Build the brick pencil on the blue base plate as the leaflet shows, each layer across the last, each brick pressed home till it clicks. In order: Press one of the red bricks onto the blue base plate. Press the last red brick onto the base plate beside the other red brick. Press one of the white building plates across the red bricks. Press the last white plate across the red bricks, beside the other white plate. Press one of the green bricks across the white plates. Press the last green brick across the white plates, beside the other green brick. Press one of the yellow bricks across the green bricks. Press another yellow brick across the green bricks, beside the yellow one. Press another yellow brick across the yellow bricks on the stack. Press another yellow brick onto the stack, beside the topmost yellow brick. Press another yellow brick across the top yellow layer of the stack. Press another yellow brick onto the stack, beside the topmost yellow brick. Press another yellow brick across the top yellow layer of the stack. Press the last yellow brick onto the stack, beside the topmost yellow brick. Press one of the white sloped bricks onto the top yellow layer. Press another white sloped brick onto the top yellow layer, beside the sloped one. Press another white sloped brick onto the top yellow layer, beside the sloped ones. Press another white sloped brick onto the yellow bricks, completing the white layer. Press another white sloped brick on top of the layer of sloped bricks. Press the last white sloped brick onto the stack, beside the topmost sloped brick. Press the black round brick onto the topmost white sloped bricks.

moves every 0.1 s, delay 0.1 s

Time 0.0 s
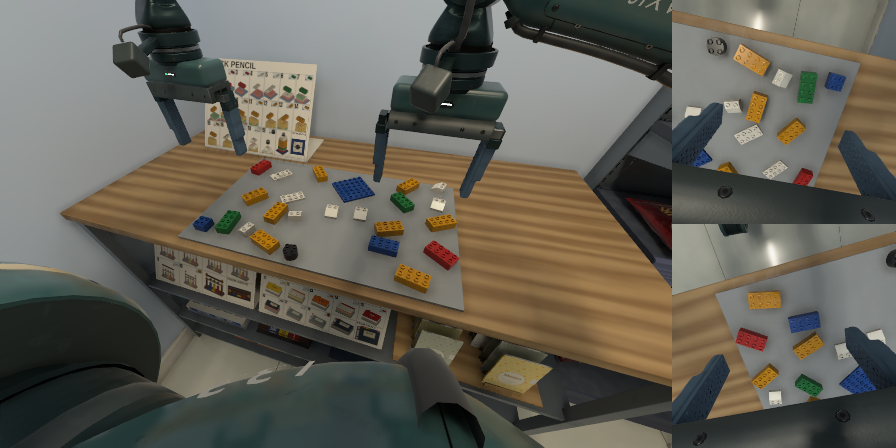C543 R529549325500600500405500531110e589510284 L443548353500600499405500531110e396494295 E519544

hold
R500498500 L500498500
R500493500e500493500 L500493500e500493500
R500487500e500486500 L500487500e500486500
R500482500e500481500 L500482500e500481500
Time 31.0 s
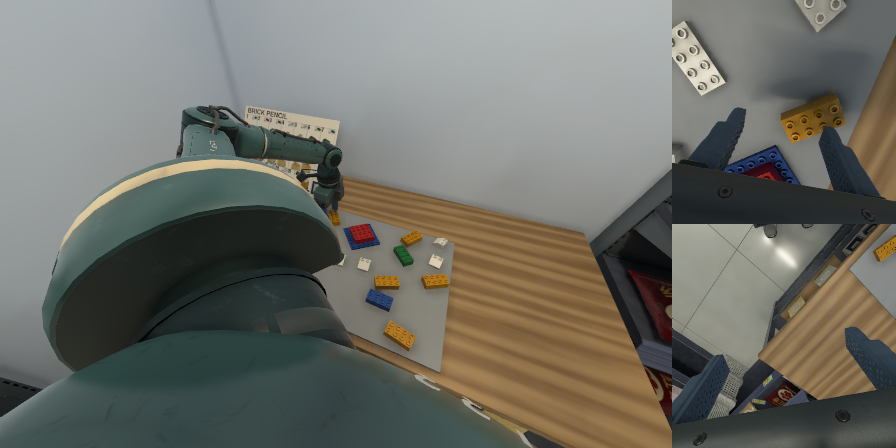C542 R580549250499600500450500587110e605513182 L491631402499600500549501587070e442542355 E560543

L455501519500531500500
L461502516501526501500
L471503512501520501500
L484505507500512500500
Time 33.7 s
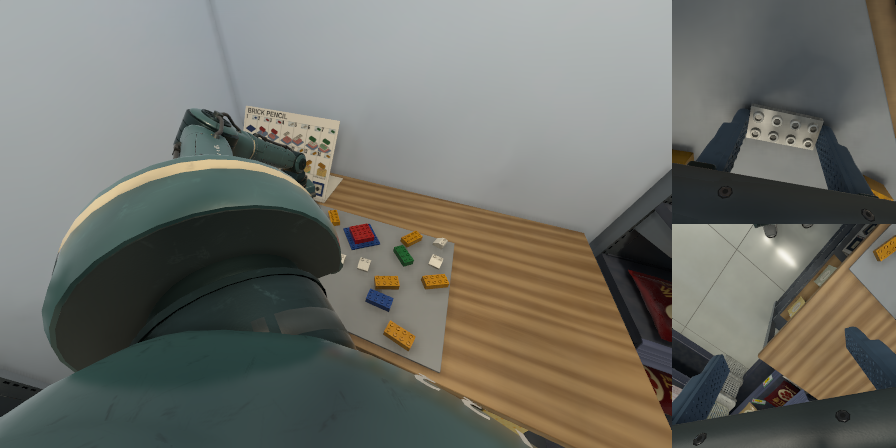C542 R580549250499600500450500587110e605513182 L467641412499600500588501547062e442544355 E560543

L509480496500501500500
L524485490500503500500
L535491486499505500500
L541494484499506500500
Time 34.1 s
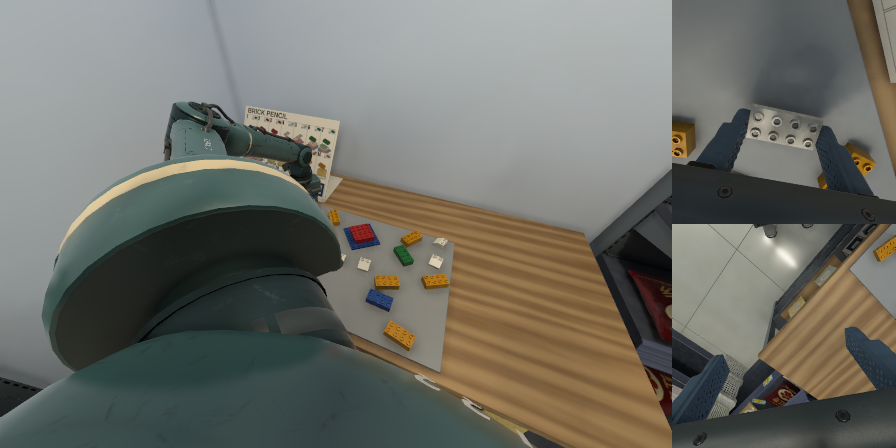C542 R580549250499600500450500587110e605513182 L474634409498600500590501544062e439541354 E560543

L543495482500506500500
L543496482500505500500
L542496483499505500500
L543496482499506500500
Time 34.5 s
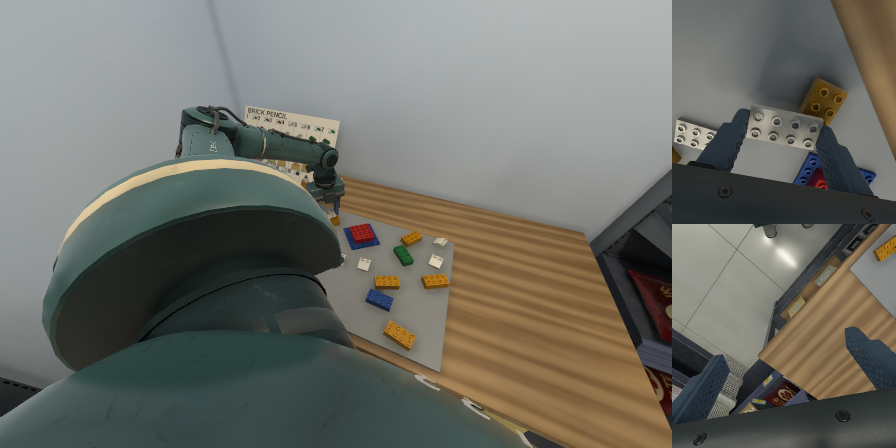C542 R580549250499600500450500587110e605513182 L492632402498600500593502536062e443543356 E560543

L544495482500506499500e517506507
L543495482500506499500
L538497485500505500500
L530503488500504500500
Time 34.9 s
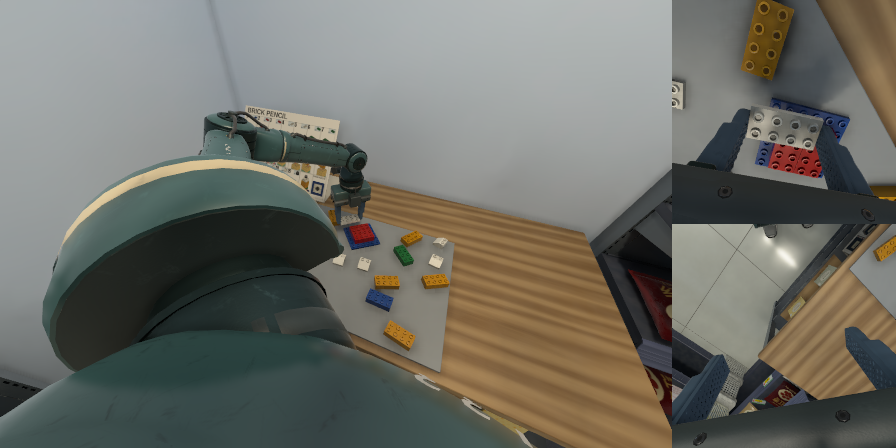C542 R580549250499600500450500587110e605512182 L511629394499600500596501528062e450546358 E560543

L520506492500503500500
L508507496
L502506499
L500503500
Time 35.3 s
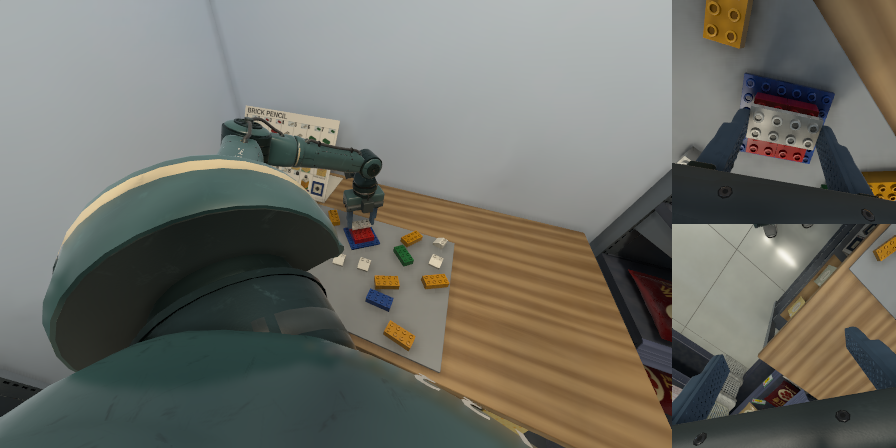C542 R580549250499600500450500587110e605512182 L518632391498600500597502524062e456549360 E560543

hold
hold
L500502500
L500504500
L500505500
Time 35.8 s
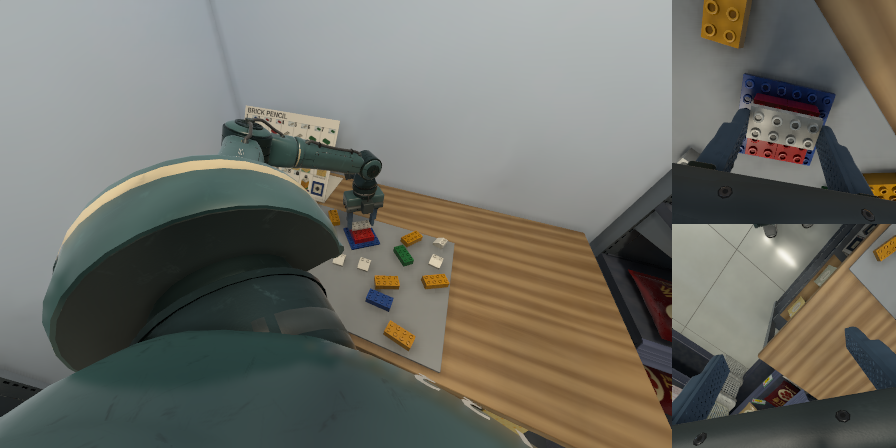C542 R580549250499600500450500587110e605512182 L518632391498600500597501524062e456550360 E560543

L500504501
L500506500
L500510500
L500514500
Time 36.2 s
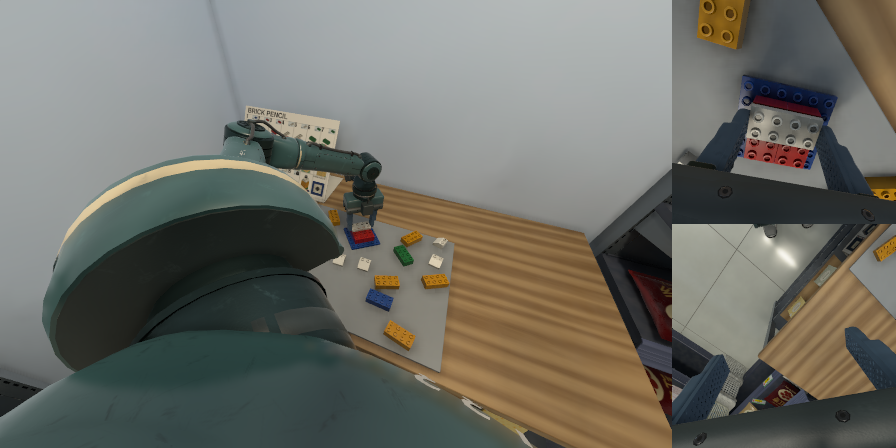C542 R580549250499600500450500587110e605512182 L518634392499600500597501524062e457550360 E560543

L499517500500500500500
L499515500
hold
L499509500
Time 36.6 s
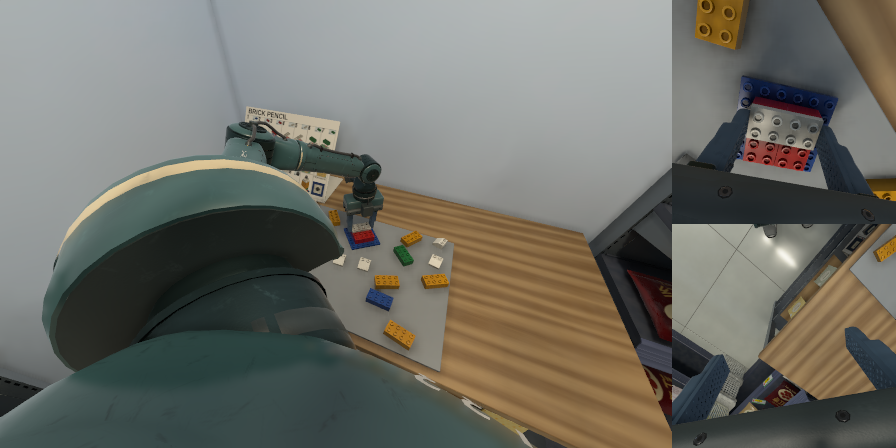C542 R580549250499600500450500587110e605513183 L519635392499600501597501524062e458551361 E560543

L499503500
L500502500
hold
hold
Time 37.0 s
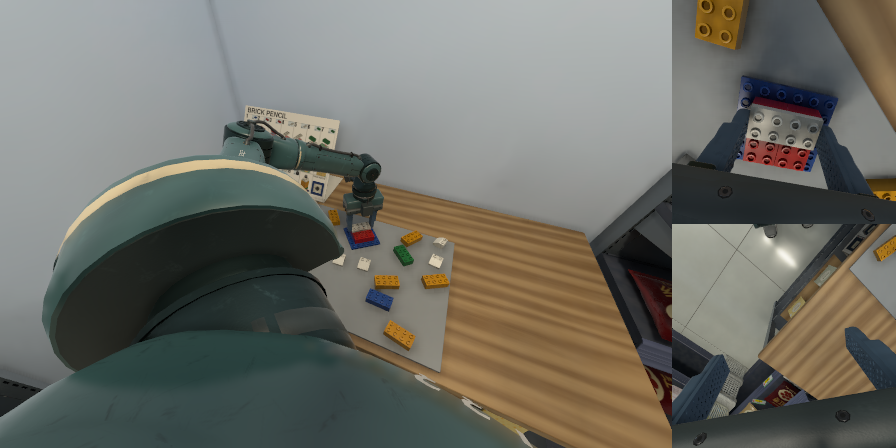C542 R580549250499600500450500587110e605512182 L518635391499600501597501525062e457550360 E560543

hold
L500500500
hold
hold
hold
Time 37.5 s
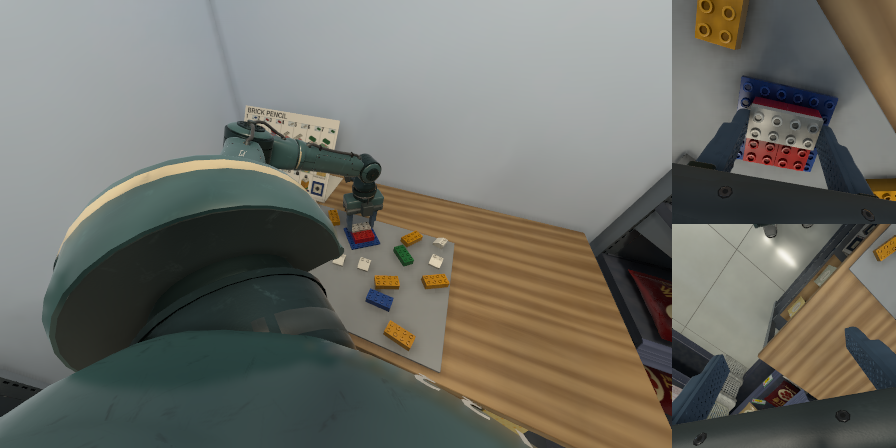C543 R580549250499600500450500587110e605512182 L518635391499600501597501524062e457550360 E560543

L500501500500500500510
L500501500500500500507
L500499500
L498491500
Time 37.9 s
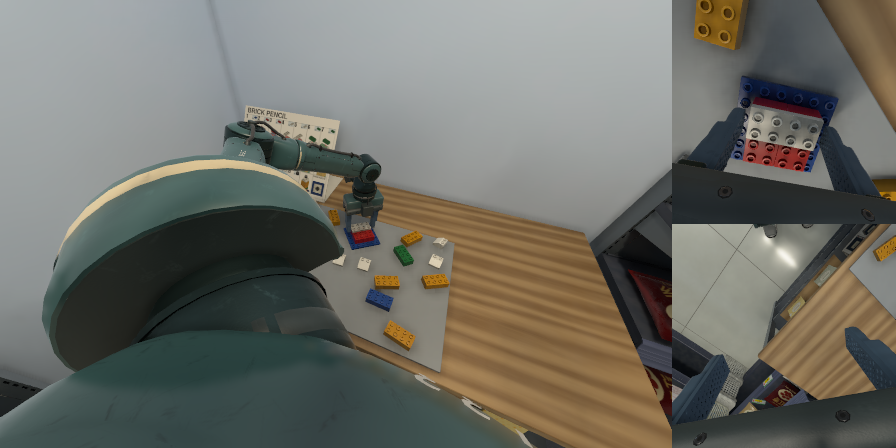C542 R580549250499600500450500587110e605512182 L518635391499600501597501524069e457550360 E560543

L494481499
L480484495
L462493491
L452500489500499500500
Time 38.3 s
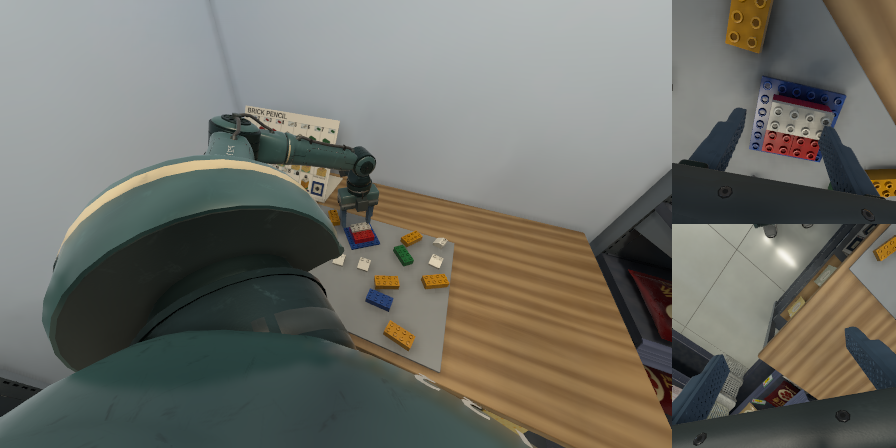C542 R580549250499600500450500587110e605512182 L512629390499600501597501524069e451547359 E560543

L450502489
L448503488499499500500
L449503488
L454504490
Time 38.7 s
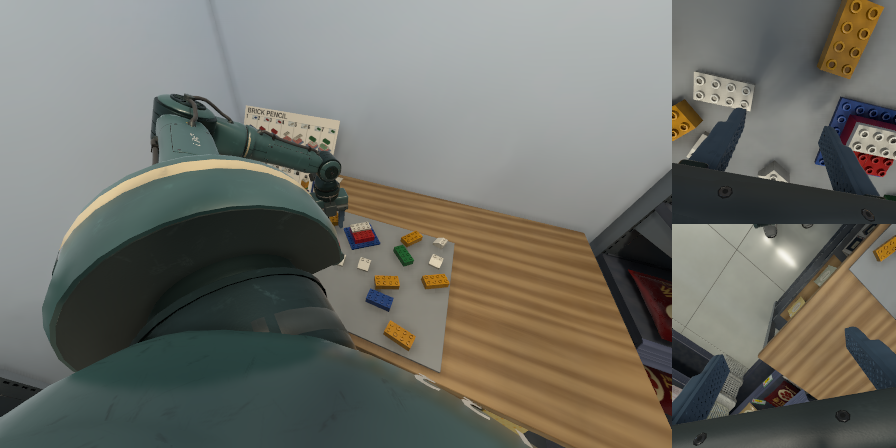C542 R580549250499600500450500587110e605512182 L489630385499600500597501526069e436537352 E560543

L465505493
L478507496
L490508498
L498505500
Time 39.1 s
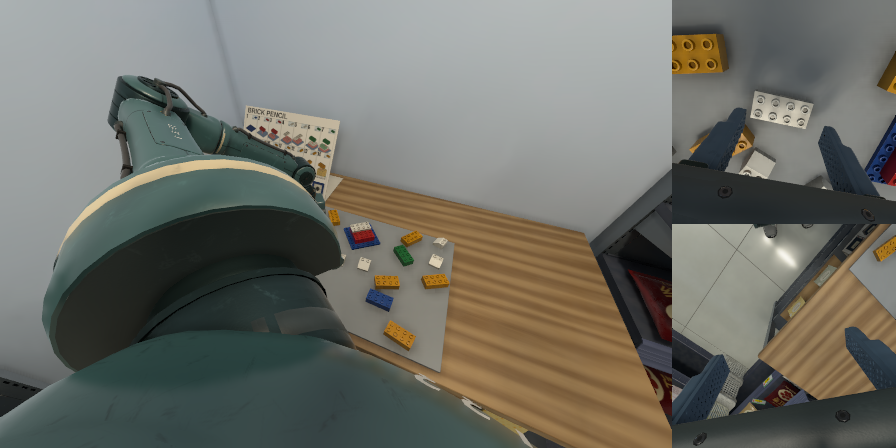C542 R580549250499600500450500587110e605512182 L476632382499600500597501526069e429530347 E560543

L500502500
hold
hold
L499504500
L499509501
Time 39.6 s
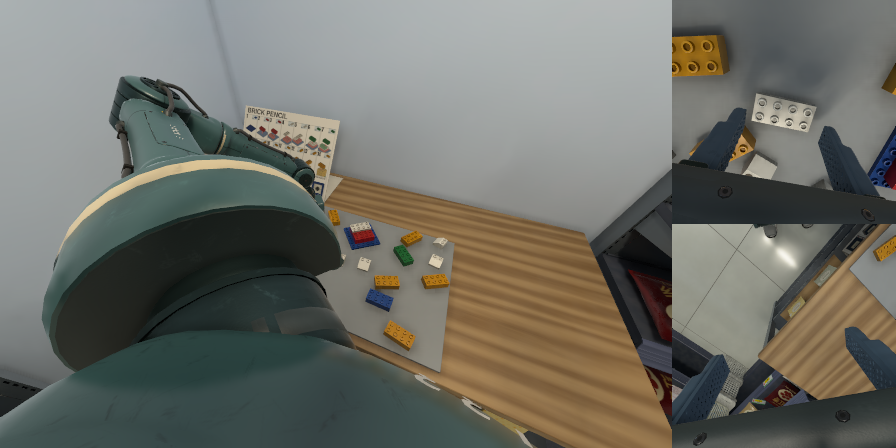C542 R580549250499600500450500587110e605512182 L476633382499600500597501526069e429531347 E560543

L500515501
L500518500
L500514500
L499506501
